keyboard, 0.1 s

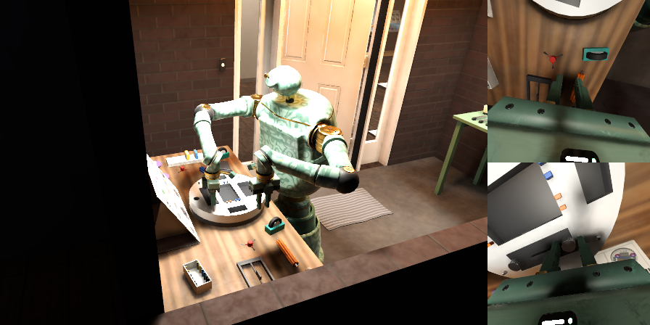R -111 932 1335, 0 100 0, 18 0 -98, 34. L 98 844 1181, 0 100 0, 93 0 37, 24. Base. Camera 1022, 1 49 87, 100 -3 0

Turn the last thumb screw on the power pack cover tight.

R> q1
